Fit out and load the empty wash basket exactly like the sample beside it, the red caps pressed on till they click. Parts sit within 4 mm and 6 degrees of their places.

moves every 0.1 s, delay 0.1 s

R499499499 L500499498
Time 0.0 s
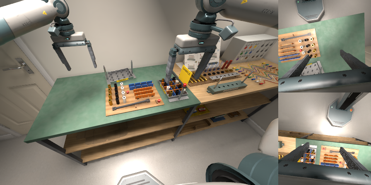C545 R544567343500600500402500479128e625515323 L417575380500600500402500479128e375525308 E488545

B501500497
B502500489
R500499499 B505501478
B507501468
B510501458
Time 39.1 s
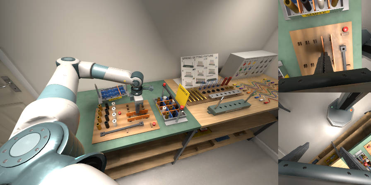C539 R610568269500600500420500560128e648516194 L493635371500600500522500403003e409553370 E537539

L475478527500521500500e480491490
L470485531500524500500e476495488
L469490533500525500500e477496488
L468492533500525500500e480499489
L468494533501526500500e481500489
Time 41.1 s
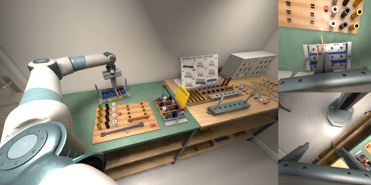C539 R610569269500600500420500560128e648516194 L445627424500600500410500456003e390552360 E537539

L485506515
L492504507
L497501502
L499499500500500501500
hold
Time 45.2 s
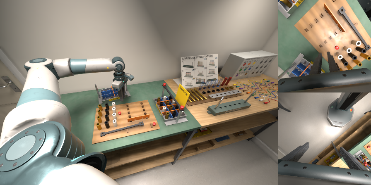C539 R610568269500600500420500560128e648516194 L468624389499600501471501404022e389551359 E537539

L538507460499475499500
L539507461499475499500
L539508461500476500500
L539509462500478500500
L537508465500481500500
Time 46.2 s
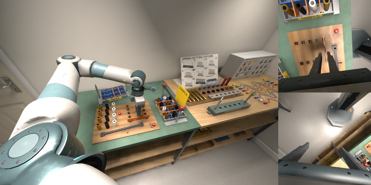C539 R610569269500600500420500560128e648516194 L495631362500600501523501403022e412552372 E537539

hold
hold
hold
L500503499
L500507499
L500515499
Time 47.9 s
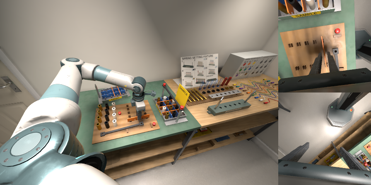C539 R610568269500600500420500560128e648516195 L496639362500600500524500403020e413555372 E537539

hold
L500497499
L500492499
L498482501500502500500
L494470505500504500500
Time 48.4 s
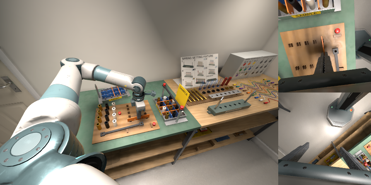C539 R610568269500600500420500560128e648516194 L496639362500600500524500403003e413555372 E537539

L487466514500509500500
Re500500503 L478469524500515500500e476485490
L471477532500521500500
L466484538500524500500
L464490540500525501500
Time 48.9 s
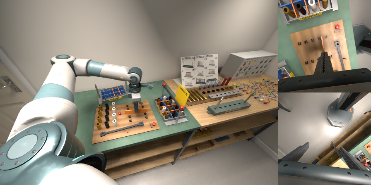C539 R610568269500600500420500560128e648516195 L490628369500600500509500400003e406550369 E537539

L464493541500526500500
L464496541500526500500
L463497541501526500500
L463498541501526500500
L462499540501526501500
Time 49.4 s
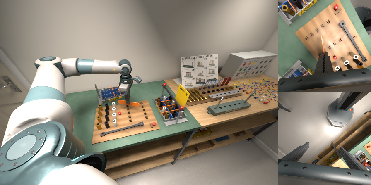C539 R610568269500600500420500560128e648516195 L476625385501600499473499404003e394550362 E537539

L462499540501526501500
L462500539501526500500e490499492
L462499539501526500500e491498493
L460500538501526500500
L459500537501526500500
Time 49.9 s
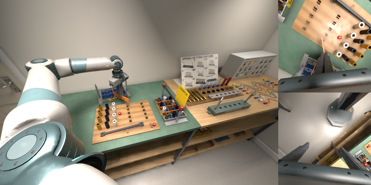C539 R610569269500600500420500560128e648516194 L461626402500600499440500420003e388551358 E537539

L458500535501526501500
L457500533501526501500
L455501531501526501500
L454502528501523500500
L452503527500518500500
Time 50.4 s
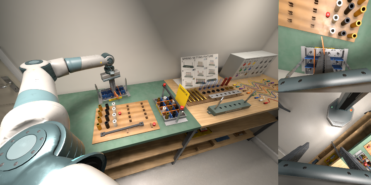C539 R610568269500600500420500560128e648516194 L444626417500600500416500447003e385552356 E537539

L456505522500512500500
L466506517
L479505510
L490503505501501501500
hold
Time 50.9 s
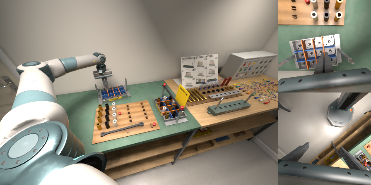C539 R611568269500600500420500560128e649516194 L428629426501600499408500462003e383553354 E537539

hold
hold
L500502499
L500506499
L500511499
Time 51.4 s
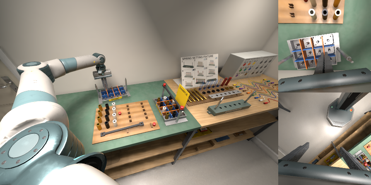C539 R610568269500600500420500560128e648516195 L427630427500600500408500462003e383553354 E537539

L501513499
L501514499
L500515498
L500515498
L499517499
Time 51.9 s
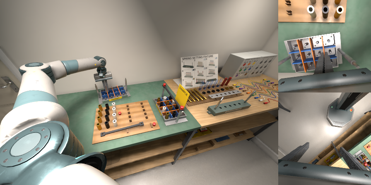C539 R610568269500600500420500560128e648516195 L427635427500600500408500462003e383554355 E537539

L500514500
L499509500
hold
hold
hold
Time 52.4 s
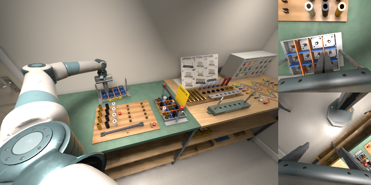C539 R610569269500600500420500560128e648516195 L427640427500600499408500462003e384555355 E537539

hold
L499500500501500500510
L499498500
L499495499
L500488498
L502477496500498500500
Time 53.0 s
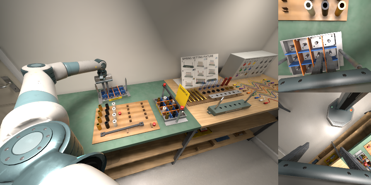C539 R611568269500600500420500560128e649516194 L427640427500600500408500462013e384555355 E537539

L504466492500495500525
L511461480500489500500
L519462466500483500500
L526471453500479500500
L531481446500477500500
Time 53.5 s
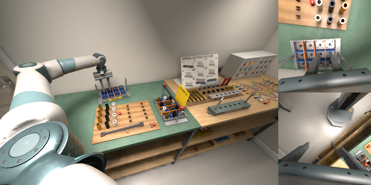C539 R610568269500600500420500560128e648516194 L431627420500600500413500450038e380553352 E537539

L533491442499476500500
L534497441499476500500
L532502444499479500500
L528505449499483500500
L522508461499489499500
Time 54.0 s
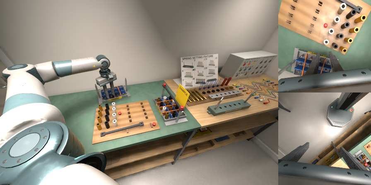C539 R611568269500600500420500560128e648516195 L444624398499600501434500425038e375553347 E537539

L515510473
L508507485
hold
hold
L500500498
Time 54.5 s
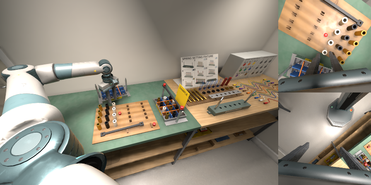C539 R611568269500600500420500560128e648516195 L448627390500600500439500421038e375553347 E537539

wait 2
L500503499
L500507499
L500514498
L500518498
L500518498
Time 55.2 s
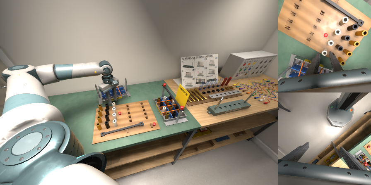C539 R611568269500600500420500560128e648516195 L448630390500600500439500421038e375553347 E537539

L500514499
L500509499
L501505499
hold
hold
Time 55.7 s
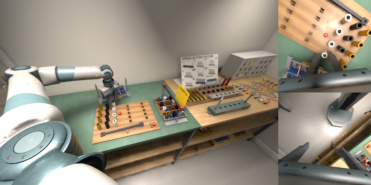C539 R611568269500600500420500560128e648516195 L449636389500600500439500421038e375554347 E537539

hold
L499499499500500500477
hold
L499500499
hold
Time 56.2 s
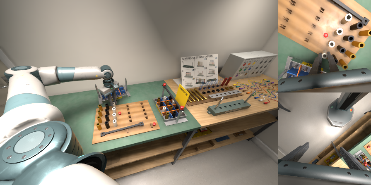C539 R611568269500600500420500560128e648516195 L448636389500600500439500421023e375554347 E537539

L500499499
L500496499
L500490499500500500490
L500478499
L500467501
L501460512
L502459526
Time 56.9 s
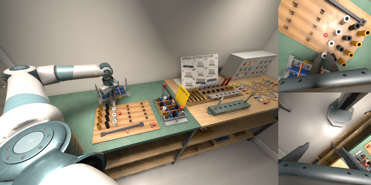C539 R611568269500600500420500560128e648516195 L448631390500600500439500421023e375554347 E537539

L503467543
L504477556
L504487563
Re500500501 L503492566e537496529
L503496566
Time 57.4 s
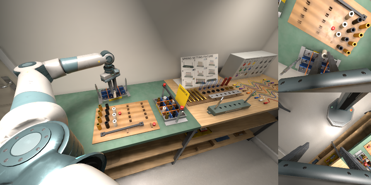C539 R611568269500600500420500560128e648516195 L450619407501600499439499421023e383552354 E537539

L503498566502500501500
L503500566
L503502566
L503504562
L503506554
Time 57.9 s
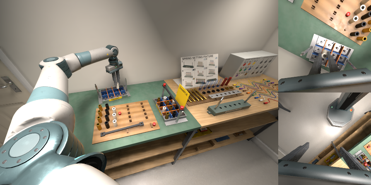C539 R610568269500600500420500560128e648516194 L451618434501600498439499421023e400552366 E537539

L502507540
L501508526
L500506513
hold
hold
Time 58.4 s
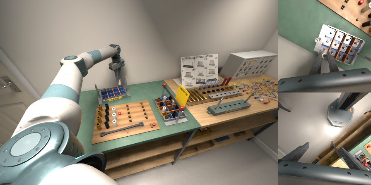C539 R610568269500600500420500560128e648516194 L452622450500600500439500421023e416553373 E537539

hold
hold
L500504499
L500509499
L500517499
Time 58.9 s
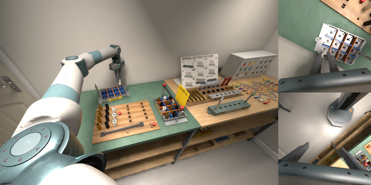C539 R610568269500600500420500560128e648516194 L452623451500600500439500421023e416553373 E537539

L500522499
L500523498
L500520498
L500518498
L500516498
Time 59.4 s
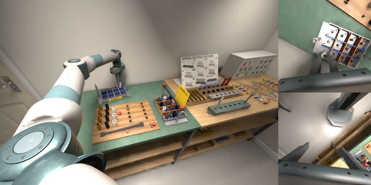C539 R610568269500600500420500560128e648516194 L452631451500600500439500421023e417557373 E537539

L500513499
L501509499
L501504499
hold
hold
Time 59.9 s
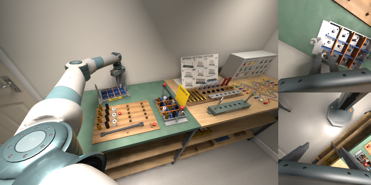C539 R610568269500600500420500560128e648516194 L452636451500600500439500421023e417559373 E537539

L500500498500500500510
L500499498
L500495499
L500489498
L499479495
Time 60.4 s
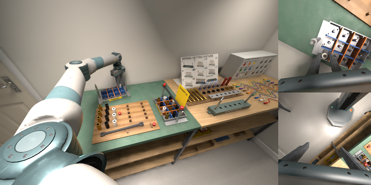C539 R610568269500600500420500560128e648516194 L452636451500600500439500421033e417559373 E537539

L498471489500499500505
L494468475500497500500
L490471459500496500500e456486482
L486480445500495500500e446489475
L484489437500495500500
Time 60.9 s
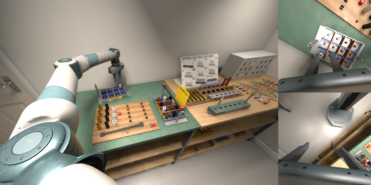C539 R610568269500600500420500560128e648516194 L450625442500600500441500419038e408555370 E537539

L484496433499495500500
L484500433499495499500
L484503433499494499500
L484504433499494500500
L484505432499494500500
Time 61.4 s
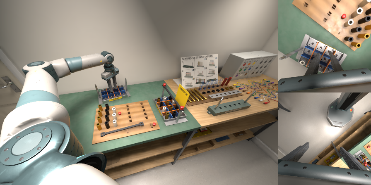C539 R610569269500600500420500560128e648516194 L443625414500600501448501414038e382553354 E537539

L485505433499495500500
L486505437499496499500
L487505445498497499500
L490504457
L493503470
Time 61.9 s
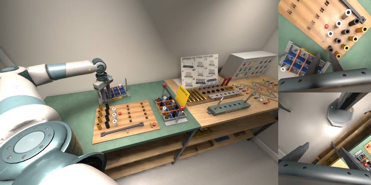C539 R611569269500600500420500560128e649516195 L438627393500600501453501412038e371553342 E537539

L497501482499499500500
hold
hold
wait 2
L499502499
L500507499
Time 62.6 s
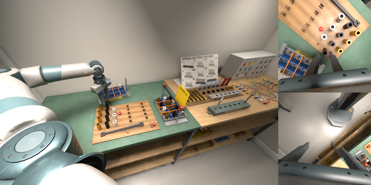C539 R611569269500600500420500560128e649516195 L436628387500600500454500411038e367553338 E537539

L500514498
L500518498
L500518498
L500515498
L500509499
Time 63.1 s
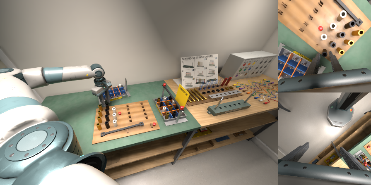C539 R611569269500600500420500560128e648516195 L436633387500600500454500411038e367553338 E537539

L500505499
L500502499
hold
hold
L500499499500500500477
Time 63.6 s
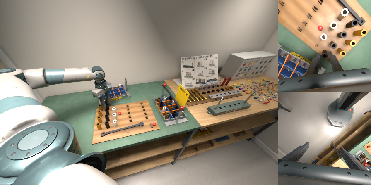C539 R611569269500600500420500560128e649516195 L436636387500600500454500411038e368553339 E537539

hold
hold
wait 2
L500496499
L500490499
L500479499
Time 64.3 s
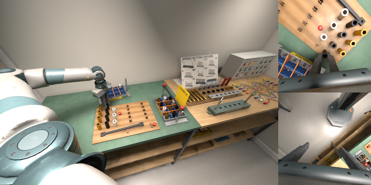C539 R611569269500600500420500560128e649516195 L436636387500600499454499411023e368553339 E537539

L500468500
L501460510
L501458524
L503465541
L504476553
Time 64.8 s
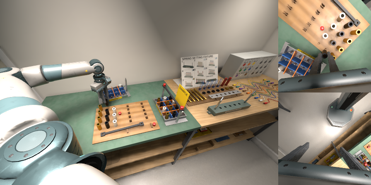C539 R611569269500600500420500560128e649516195 L437623392500600499454500411023e370552341 E537539

L505486561
Re500500500 L504492564e534499534
L504496565
L503497565
L503499565502500501500
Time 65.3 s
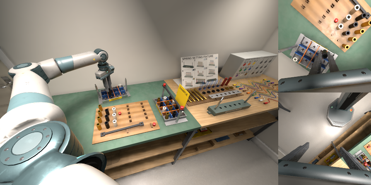C539 R611569269500600500420500560128e648516194 L438618414501600498454499411023e380552352 E537539

L503501564
L504504559
L503506552
L502507538
L501508524
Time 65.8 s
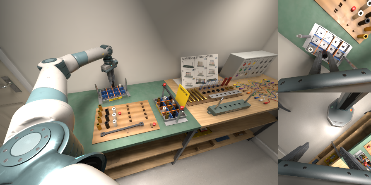C539 R610569269500600500420500560128e648516194 L440619439500600499454499411023e398553365 E537539

L500505512
hold
hold
L500499499
hold
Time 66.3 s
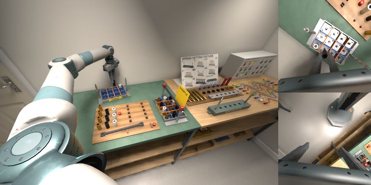C539 R610568269500600500420500560128e648516194 L440622446500600500454500411023e404553368 E537539

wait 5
L501502498
L501508498
L501516498
L500521499
L500522499
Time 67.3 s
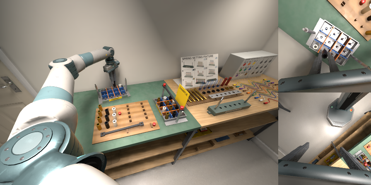C539 R610568269500600500420500560128e648516194 L440625446500600500454500411023e404555368 E537539

L500520498
L500517498
L500516498
L501512498
L501509499
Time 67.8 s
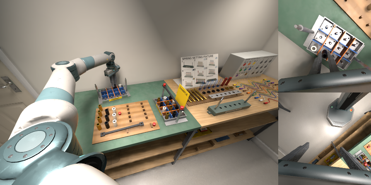C539 R610568269500600500420500560128e648516194 L440633446500600500454500411023e405558368 E537539

hold
hold
hold
L500499498500500500510
L500499498500500500509
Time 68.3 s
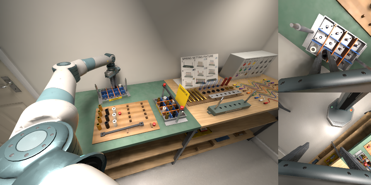C539 R610568269500600500420500560128e648516194 L440636446500600500454500411023e405559368 E537539

hold
L500498499
L500497499
L500494499
L501489498
L501479494
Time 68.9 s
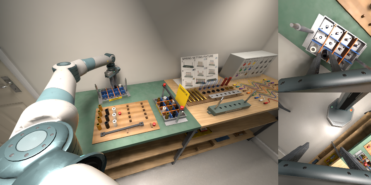C539 R610568269500600500420500560128e648516194 L440636446500600500454500411032e405559368 E537539

L502470487501500500506e489487496
L504468470e475485488
L507471453500500500500
L509481439
L511490433
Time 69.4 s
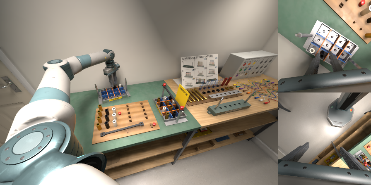C539 R610569269500600500420500560128e648516194 L441626438500600501454500411038e398554364 E537539

L511497430
L512500429
L511502429
L512503429
L511504429
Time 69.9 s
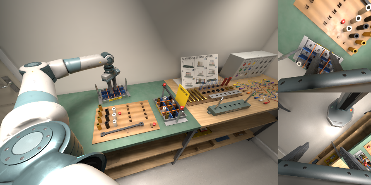C539 R610569269500600500420500560128e648516194 L446624412499600501454501411038e383553354 E537539

L511505429
L511505433
L510505440
L508504453
L505503467
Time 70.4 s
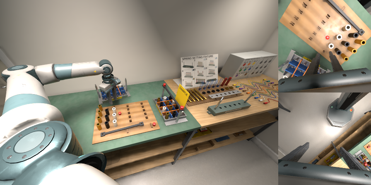C539 R611569269500600500420500560128e648516195 L450626385499600501454501411038e374553346 E537539

L503501481
hold
hold
hold
hold
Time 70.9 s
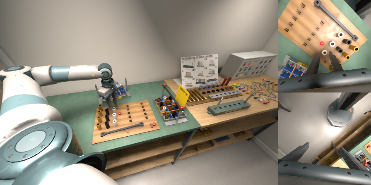C539 R611569269500600500420500560128e648516195 L452627376500600500454500411038e373553345 E537539

hold
hold
L500500499
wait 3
L500503499
L500507499
L500514498
